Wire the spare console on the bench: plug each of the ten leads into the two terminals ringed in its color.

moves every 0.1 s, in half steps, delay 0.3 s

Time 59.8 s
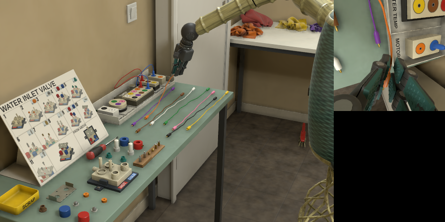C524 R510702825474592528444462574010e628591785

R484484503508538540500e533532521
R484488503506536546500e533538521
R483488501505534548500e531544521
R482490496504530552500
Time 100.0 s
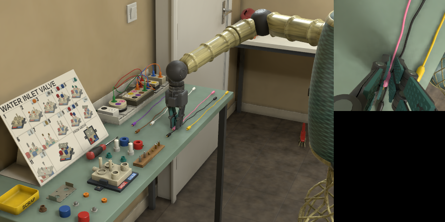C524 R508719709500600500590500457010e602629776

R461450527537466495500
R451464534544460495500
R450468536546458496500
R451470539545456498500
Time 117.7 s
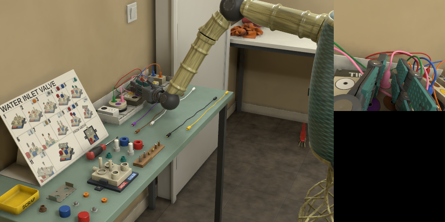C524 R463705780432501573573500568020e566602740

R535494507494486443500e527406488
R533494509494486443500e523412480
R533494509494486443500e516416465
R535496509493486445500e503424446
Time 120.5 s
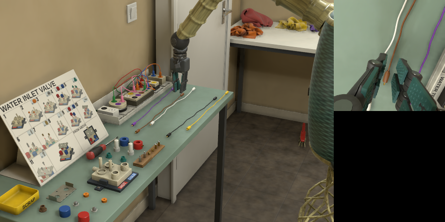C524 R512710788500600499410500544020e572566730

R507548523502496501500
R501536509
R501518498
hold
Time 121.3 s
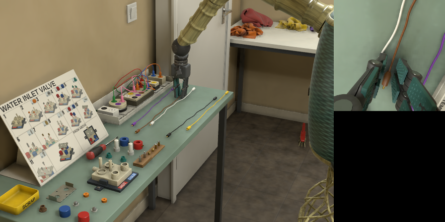C524 R514719792500600500409500542020e571573734

hold
hold
R498496499
R496468501503504503500
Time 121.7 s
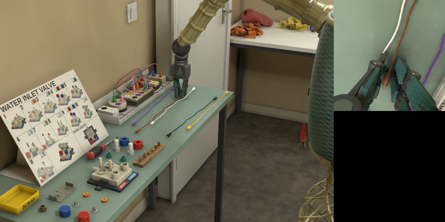C524 R514719792500600500409500542017e571573734

R493438502506512508500
R485432506509524518500
R480448510515536526500
R473466517517544531500
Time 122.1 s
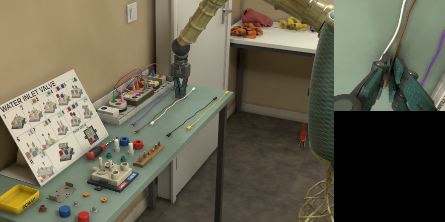C524 R513717792499600501410499543010e572571733

R473472518517544533500
R474474515517544533500
R474472515516544535500
R472476514515542537500
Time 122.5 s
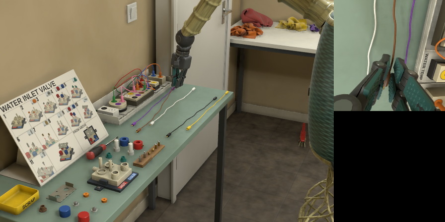C524 R510706794486598510421482559010e574560728

R472478514513540538500
R473482517508540540500
R472486516505536544500
R472490516504532546500e566516600
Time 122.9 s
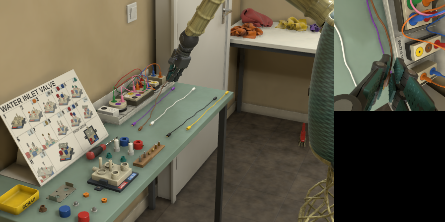C524 R503700798466589531456456578010e576556726

R472492514501530549500e574532613
R472494514498526552500e581548619
R472494514497524554500e582568622
R472496514496520556500e579584617
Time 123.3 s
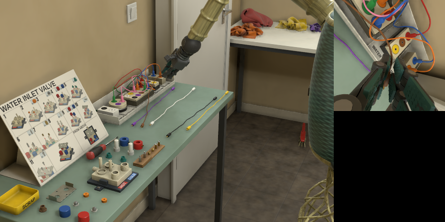C524 R498697801454576545490445583010e584556738

R472498514494516555500e570598605
R472500514494514557500e559606589
R472502514496514558500
R472502514496512558500
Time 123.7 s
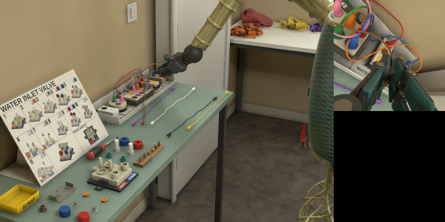C524 R491696804438554556531451582010e599568761

R472504514496512558500
R469508517496510558500
R466512520497508554500e479600506
R467518523500502538500
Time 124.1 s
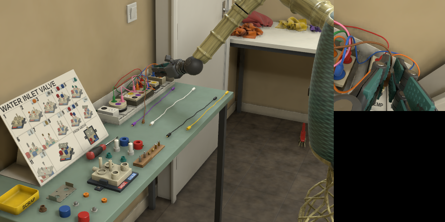C524 R485696808427529562556473578010e608590775

R472518520503498522500
R484512511
R493504502501498503500
hold
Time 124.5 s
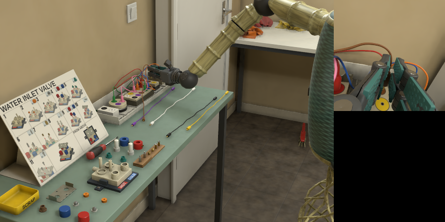C524 R479698812426504567567498575010e605609778

R501500498
hold
hold
hold
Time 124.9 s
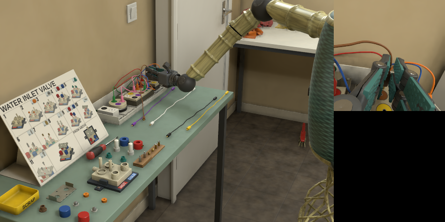C524 R476699814425500566566500575010e604613777

hold
hold
hold
hold
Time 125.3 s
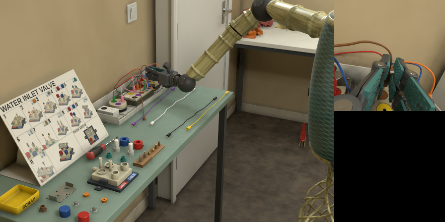C524 R476700814425500566566500575010e604613777

hold
hold
hold
hold
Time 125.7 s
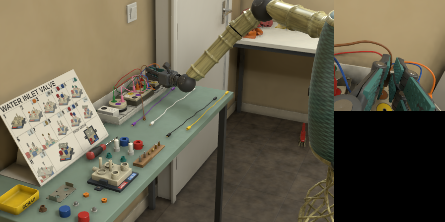C524 R476700814425500566566500575010e604613777

hold
hold
hold
hold
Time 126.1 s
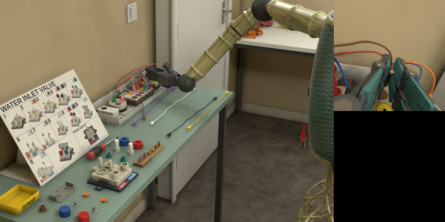C524 R476700814425500566566500575010e604613777

hold
R499506497
R499512497
R499516497
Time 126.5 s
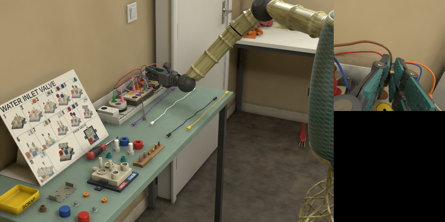C524 R476700814425500566566500575010e604613777

R500514500
R500514500
R501518498496500499500
R501524498497500497500
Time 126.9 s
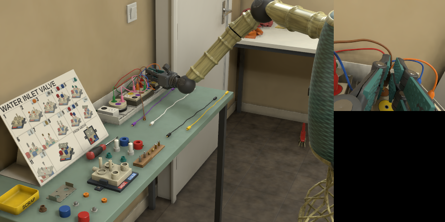C524 R476702814425500566566500575010e603615777

R501530496496498494500
R501528496
R501522496497500497500
R501512498499500497500
